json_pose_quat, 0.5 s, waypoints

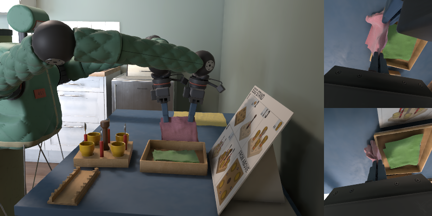R 862 -165 133, -16 3 -99, 19 -98 -6, 3. L 771 -181 128, 13 -1 -99, 20 -98 4, 3. Base. Camera 994 -1276 419, -21 95 -22, 98 22 2
{"right": {"position": [0.862, -0.165, 0.133], "rotation": [0.025, -0.992, -0.099, 0.080], "gripper": 0.003}, "left": {"position": [0.771, -0.181, 0.128], "rotation": [0.013, 0.993, 0.101, 0.066], "gripper": 0.003}, "base": [0.000, 0.000, 0.000]}

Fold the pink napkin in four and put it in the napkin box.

{"right": {"position": [0.867, -0.204, 0.113], "rotation": [0.064, -0.989, -0.101, 0.083], "gripper": 0.000}, "left": {"position": [0.775, -0.219, 0.107], "rotation": [0.014, 0.993, 0.101, 0.067], "gripper": 0.005}}
